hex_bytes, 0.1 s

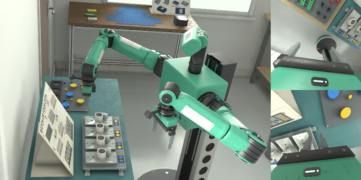R -144 1124 1692, 1 100 0, -1 0 100, 29. L 207 891 1139, 0 100 0, -45 0 89, 110. Camera 1228, 6 51 86, 99 -12 0

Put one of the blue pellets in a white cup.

8BF8D183F8008147E0BB8800800800800800800000
